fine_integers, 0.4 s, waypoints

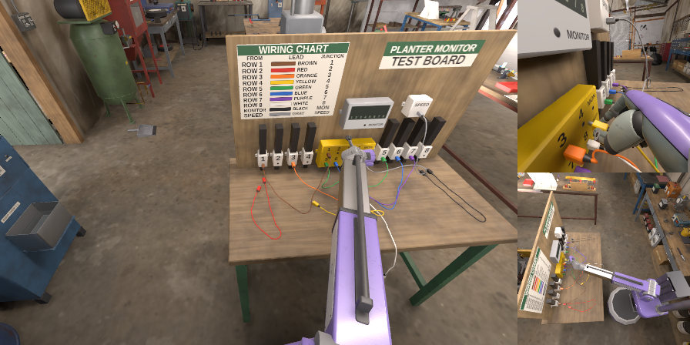R 821 -503 980, 66 -17 -73, -14 -98 10, 0, tips 18 40 121, 15 64 122, 7 33 70, -8 29 63, -17 31 56. Base. Camera 38 154 1692, 72 -14 -67, -19 -98 0
82115,-50257,98015,27879,-1481,10824,0,1826,3971,12138,1544,6425,12233,712,3253,6959,-804,2876,6334,-1720,3102,5573,0,0,0

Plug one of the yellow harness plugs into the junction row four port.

82635,-49825,98201,28116,-1164,10548,0,1867,5266,11597,1750,4886,11832,700,3225,6929,-767,2903,6210,-1640,3107,5609,-10,1,-2
